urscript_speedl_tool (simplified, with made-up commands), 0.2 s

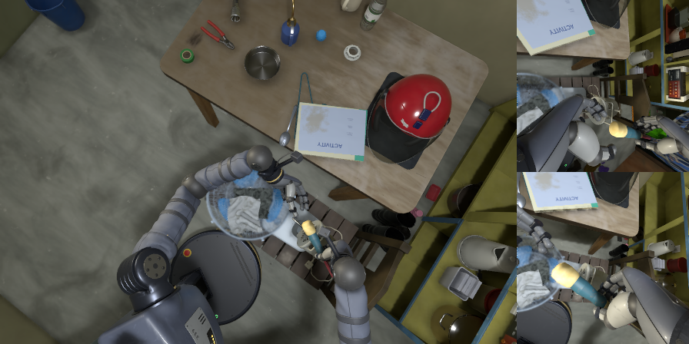R 191 884 -141, -44 87 -24, 76 50 42, 17, tips 15 31 124, 22 65 126, 4 61 125, -12 57 122, -27 60 109. L 123 867 -7, 31 21 -93, -51 -79 -34, 51, tips 15 -14 124, 24 -80 125, 6 -80 125, -10 -40 66, -21 -39 59. Camera 1897, -1 99 13, 100 1 0

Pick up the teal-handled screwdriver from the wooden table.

right: speedl(in_tool([0.000, 0.000, 0.000, 0.00, 0.00, 0.00]), a=5)
right: rq_move(249)
right: set_thumb([0.000, 0.000, 0.000])
right: set_index([0.000, 0.000, 0.000])
right: set_middle([0.000, 0.000, 0.000])
right: set_ring([0.000, 0.000, 0.000])
right: set_little([0.000, 0.000, 0.000])
left: speedl(in_tool([-0.009, -0.034, 0.011, -0.32, 0.33, -0.44]), a=5)
left: rq_move(118)
left: set_thumb([0.000, 0.000, 0.000])
left: set_index([0.000, 0.000, 0.000])
left: set_middle([0.000, 0.000, 0.000])
left: set_ring([0.000, 0.000, 0.000])
left: set_little([0.000, 0.000, 0.000])
